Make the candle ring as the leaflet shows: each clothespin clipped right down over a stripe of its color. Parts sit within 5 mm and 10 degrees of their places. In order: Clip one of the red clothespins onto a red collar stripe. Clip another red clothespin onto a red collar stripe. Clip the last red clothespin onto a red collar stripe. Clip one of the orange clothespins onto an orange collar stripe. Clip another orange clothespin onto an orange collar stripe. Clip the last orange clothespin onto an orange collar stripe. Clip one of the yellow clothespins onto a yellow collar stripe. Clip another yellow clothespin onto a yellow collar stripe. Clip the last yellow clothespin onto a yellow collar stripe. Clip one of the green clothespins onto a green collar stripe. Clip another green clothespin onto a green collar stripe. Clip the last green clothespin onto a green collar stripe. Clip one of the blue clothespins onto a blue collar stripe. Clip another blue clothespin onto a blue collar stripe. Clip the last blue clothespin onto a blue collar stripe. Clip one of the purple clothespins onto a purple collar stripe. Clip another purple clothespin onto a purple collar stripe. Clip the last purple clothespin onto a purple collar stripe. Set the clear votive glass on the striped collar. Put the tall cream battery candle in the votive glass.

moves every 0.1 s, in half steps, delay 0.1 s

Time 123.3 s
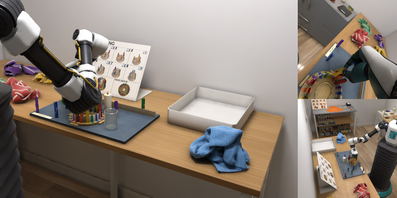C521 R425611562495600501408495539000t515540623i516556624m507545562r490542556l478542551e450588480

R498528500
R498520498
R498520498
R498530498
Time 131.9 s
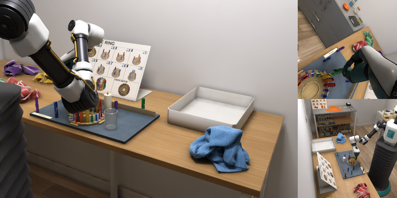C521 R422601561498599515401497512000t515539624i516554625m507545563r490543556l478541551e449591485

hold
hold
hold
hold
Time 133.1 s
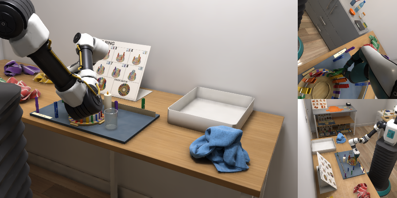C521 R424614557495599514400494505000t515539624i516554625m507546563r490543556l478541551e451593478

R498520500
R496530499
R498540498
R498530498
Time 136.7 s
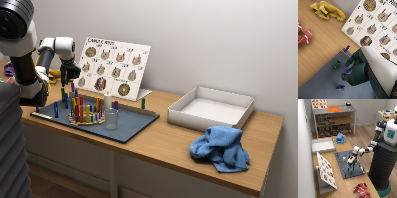C521 R408616596477597500526506596010t515529625i515564625m506544574r490540566l478539560e403592497

R492504517501528504500
R495502505
hold
hold
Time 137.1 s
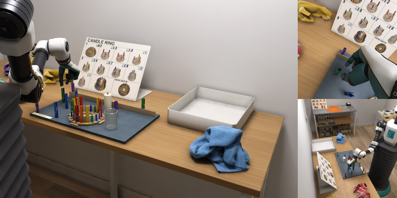C521 R406618601474596506547508588010t515529625i515564625m506544574r490540566l478539560e399590499

hold
hold
R492506501497500492500
R487514504494500485500
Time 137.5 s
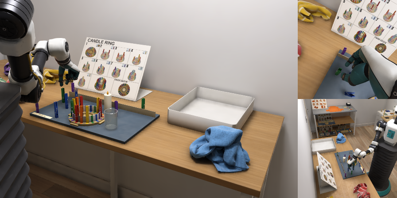C521 R406618601474596506547507588010t515529625i515564625m506544574r490540566l478539560e399590499

R483524506492500483500
R485528506494500485500t500506500i500496501
R488526502495500491500
R494516501499500496500t500506500i501495500
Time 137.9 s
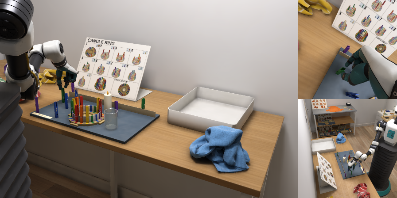C521 R403623602484599501547507588006t515532625i515563626m506544574r490540566l478539560e395588501

Rt500505500i501493500
Rt500505500i501493500
Rt500503499i500496499
Rt501509497i501492496m500500499r500500498l501501499
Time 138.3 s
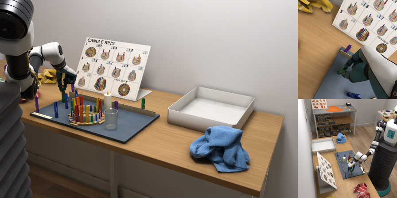C521 R403625603485599501548507588000t515536625i516558627m506544574r490540566l478539560e395588501

R498498498t502515494i503487494m500500497r500500497l501500497
R498492498t502516494i503485494l501500497
R498482498t502515494i503484494m500500497r500500497l501500497
R510466487t501513495m500500497r500500497l501500497
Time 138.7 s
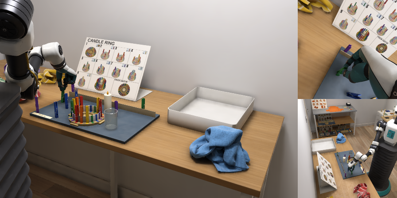C521 R403625602485599501548507588000t515539624i517557625m506544571r490540563l479539557e395588501

R535452469502500498500m500500497r500500497
R566446445505504497500m500500497r500500497l500500498
R591442426507506495500
R604444418507506495500t502512496m500500497r499501497l500501498
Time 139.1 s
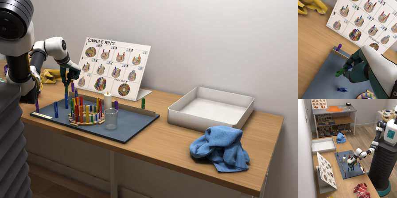C521 R412616596486599503549504587000t515540623i518556625m506544567r491540560l479539554e397591498

R611444413507506495500
R611448413507506495500m500500497
R609450412507506495500m500501498r500501499l500501499
R593460424507504495500
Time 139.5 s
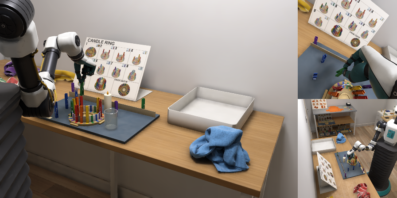C521 R433607580489599509552498585000t515540623i518556625m506544564r490540557l479540552e411598488

R571472441505504497500
R542484463t503513495m500501499r500501499l500501499
R516492484
R503496496
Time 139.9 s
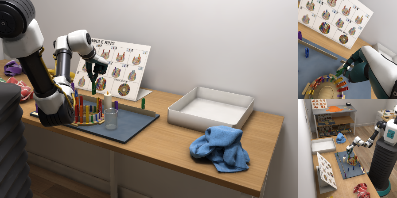C521 R446602570491599512554495584000t516540623i518556625m506545563r490542556l478542551e430601478

Rr499502499
hold
R498502500500502498500
R498520498500510498500
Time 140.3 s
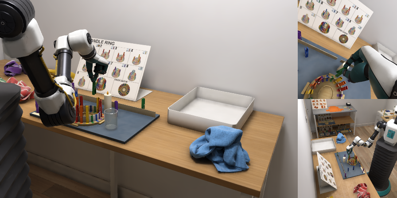C521 R446602570491599512554495584000t516540623i518556625m506546563r490543555l478542551e431601478

R497542495499518496500
R497556495499520496500
R494556497500514498500
R496544497500508498500
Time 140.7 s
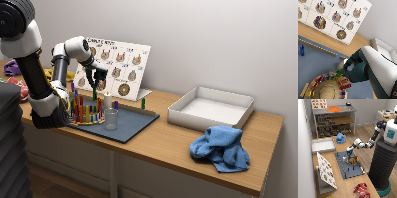C521 R446610570495599512562494578000t516540623i518556625m506546563r490543555l478542551e425602476

R498530498t503512496
R500520500
R498520500
R498530500
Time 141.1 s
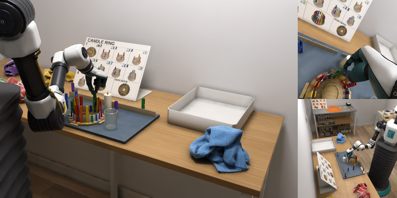C521 R446617570495599512564494576000t516540624i518556625m506546563r490543555l478542551e423604473

R496540497
R498530498
hold
hold
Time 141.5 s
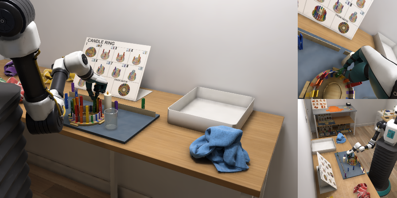C521 R446623570496599512564494576000t516540624i518556625m506546563r490543555l478542551e422604470

hold
Rt502509497i500489496
Rt501503499i500496499
Rt500499500i500501500
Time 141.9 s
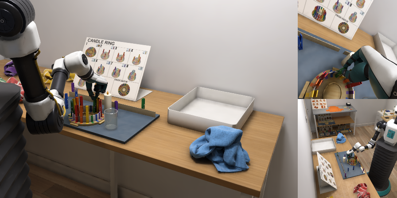C521 R446623570495599512564494576000t516539624i517556625m506546563r490543555l478542551e423604470

Rt500497500i501502500
Rt500496500i500503499
Rt500490500i499508499m500499505r500498504l500498504
Ri498509499m500498507l500499503
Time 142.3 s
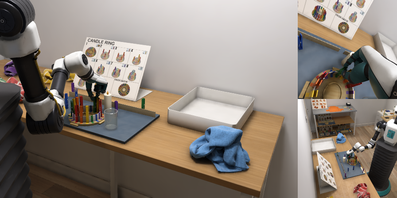C521 R446623570495599512564494576003t516535624i518560625m506546563r490543556l478542551e423604470

Rt499494500i498505500m500498507r500498507l501498506
R498494500m500500506r500500504l501500503
R498484500m500500502r500500502l500500503
R500472500t500502500i500497500m500500504r500499504l500499503
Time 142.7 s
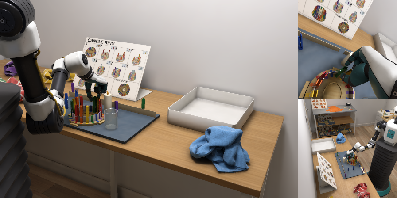C521 R446623570495599512564494576013t515527624i516567625m506544572r490541562l478540557e423604470

R514454502496500497500t500504500m500500502r500499503
R534444505493502495500t500502500m500500502r500500503
R571456510484502488500t500504499i500496499r500500501l501500500
R605478517474502482500t500499500i500501500l501500500
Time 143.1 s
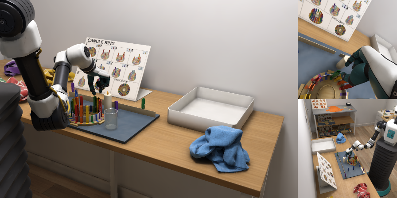C521 R450615570498600509565495576009t515530624i516564625m507543574r490540566l478539559e425603474

R627498518469502477500t500504499i500496499m500500499r500500499
R631502518467502477500t501509498i501492498m500500497r500500497l500500498
R629506518469502477500t501513496i502488496l501500497
R623508517469502477500t499495501i499504501m500500502r500500501l500500501
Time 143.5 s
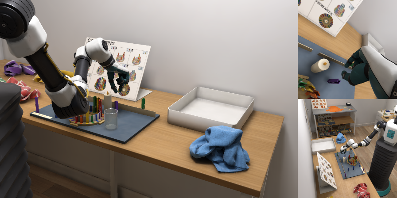C521 R475615573511599489565501576000t516537622i516558623m507543572r490540564l479539558e439596484

R607510513475500480500m500500502l500500502
R591510511478500483500t499490503m500500502
R564508507486498488500
R538508503491498491500
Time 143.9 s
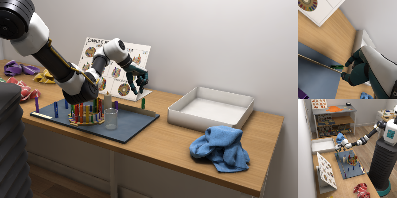C521 R495617575522594472566507575009t515530624i515563625m507543574r490540566l478539559e446587494

R516504500
hold
R498496498500500498500
hold
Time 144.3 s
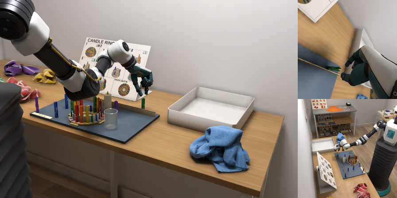C521 R499618576525592470566507575009t515529624i515563625m507543574r490540566l478539559e446585497

hold
R496506499
R496514499
R496526499
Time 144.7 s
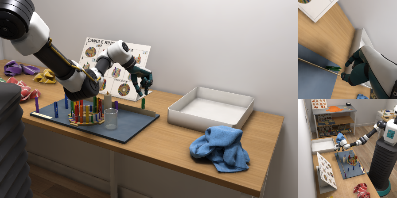C521 R499620576525592470566507575009t515529624i515563625m507543574r490540566l478539559e446585497

R496528497t500506500i500497501
R496524497
R496512497t500506500i500495500
Rt500505500i501493500
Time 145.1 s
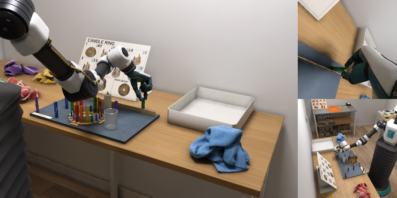C521 R499625576525592470566507575003t515534624i515561626m507543574r490540566l478539559e445586496

Rt500505500i501494500
R498496498t500503499i500497499
Rt501509496i501492496m500500498r500500498l501500499
Rt502514494i503486494m500500497r500500497l501500497
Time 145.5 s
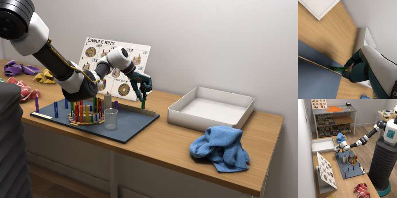C521 R499625576525592470566507575000t515536625i516558626m507543574r490540566l478539559e445586496

R498492498498500500500t502515494i503485494m500500497
R499484496498498498500m500500497r500500497l501500497
R495466495498496498500t501513496m500500497r500500497
R489444490500492498500m500500497l501501498
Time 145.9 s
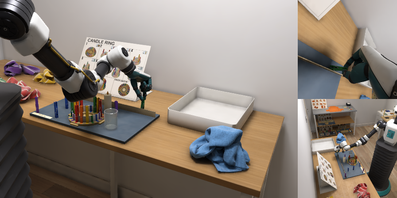C521 R499624576526592469565507576000t516539623i517556625m507543570r490540562l479539556e445586497

R476430484502486500500m500500497r500500497l500500498
R461430474502478500500
R448442466502470498500m500500497r500501497l500500498
R439452461502464498500
